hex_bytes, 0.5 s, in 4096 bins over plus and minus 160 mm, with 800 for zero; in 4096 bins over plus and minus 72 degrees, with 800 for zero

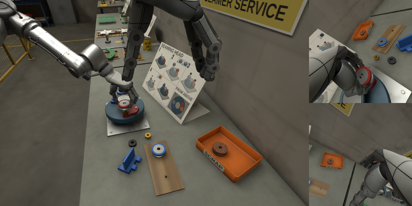R 15 124 255, 0 100 0, 100 0 8, 104, tips 9 -10 133, 25 112 135, 7 113 135, -11 113 131. L -144 461 618, -1 100 0, -99 0 17, 49, tips 13 -16 134, 27 -80 135, 7 -82 135, -11 -46 60. Camera 1457, -1 60 80, 100 2 0

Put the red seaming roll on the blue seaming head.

8018008008008008000008008008008008008008008008008008008007FD808899800800800AC3800800800800800800800800800800800800
